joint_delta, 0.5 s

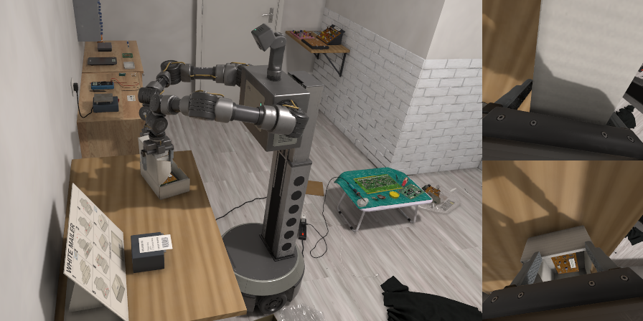R joints 87 29 -98 88 -64 13 48, 548 -143 81, -8 37 -93, -98 -20 0, 84. L joints 105 -3 -117 73 -68 22 89, 573 27 142, 0 0 -100, -98 -21 0, 110. Torso joints 743. Base. Camera 847 1538 1139, -34 -77 -53, -93 36 8

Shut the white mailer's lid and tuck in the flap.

R489495492495506485498500 L521496522516479509516500 T499 B500500500
